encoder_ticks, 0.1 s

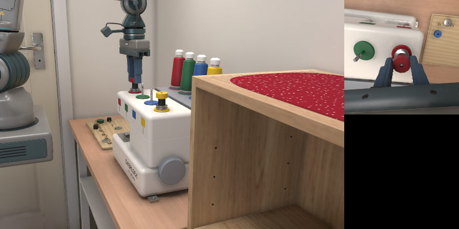R joints 33 6 22 122 -3 52 160, 429 -81 968, 1 0 -100, -19 98 0, 29. Torso joints 449. Camera 114 -1116 1160, 38 88 -27, 92 -39 2
2428,2116,2302,3433,2016,2643,3864,29,449

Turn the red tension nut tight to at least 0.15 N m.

2428,2116,2302,3433,2016,2643,3864,41,449
